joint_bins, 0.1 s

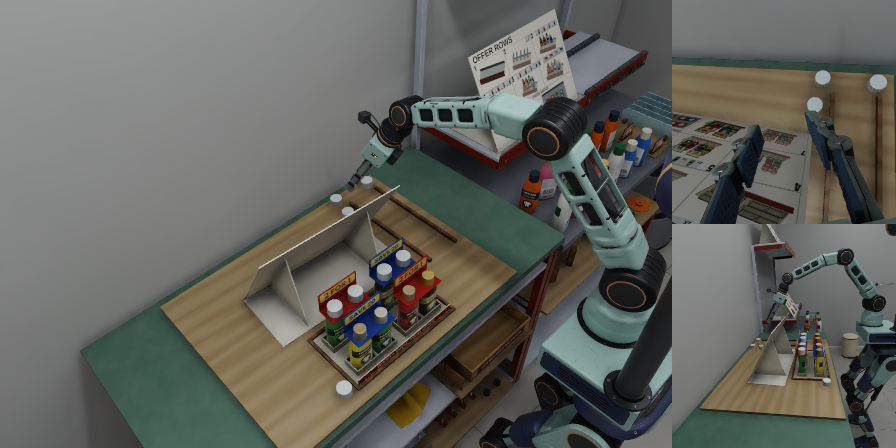R joints -16 32 -10 81 17 39 -22, 709 136 242, 47 17 -87, 34 -94 0, 53. Torso joints 375. Base. Camera -187 918 1239, 56 -44 -70, -66 -75 -6

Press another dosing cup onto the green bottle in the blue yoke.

136 138 133 121 132 125 119 99 128 128 128 128
